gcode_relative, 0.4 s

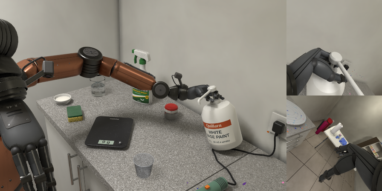R 586 100 1265, 0 0 -100, 100 0 0, 81, tips 13 -10 103, 18 89 104, 3 90 105, -11 90 102. L 346 830 1079, 98 16 -6, 16 -99 -1, 27, tips 13 2 104, 17 -33 94, 5 -42 97, -10 -81 102. Camera 961 21 1575, -71 54 -45, 60 80 1

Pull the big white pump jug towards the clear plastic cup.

T1 G91 G1 X-0.1 Y0.0 Z0.0
T2 G91 G1 X19.3 Y8.5 Z0.0 A0.0 B0.0 C0.0 S19.2
T2 M100 (index) 0.0 0.1 -0.4
T2 M100 (middle) 2.0 11.3 -9.8
